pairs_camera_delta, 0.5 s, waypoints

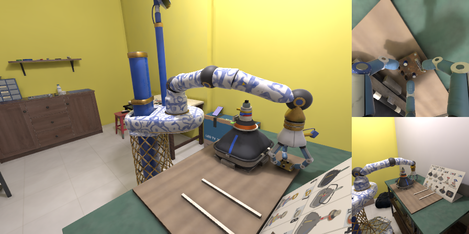R 426 179 636, 5 94 32, -39 32 -86, 51, tips 0 -33 134, 29 17 135, -29 17 135. Base. Camera 435, -6 -94 -32

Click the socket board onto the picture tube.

position x=+1 y=+10 z=+3 rotation rx=-0.3 ry=-0.8 rz=-0.4 grip=-7 thumb thumb_x=+0 thumb_y=+4 thumb_z=-2 index index_x=-3 index_y=-2 index_z=-2 middle middle_x=+4 middle_y=-3 middle_z=-2 | base forward=+0 left=+0 turn_left=+0.0
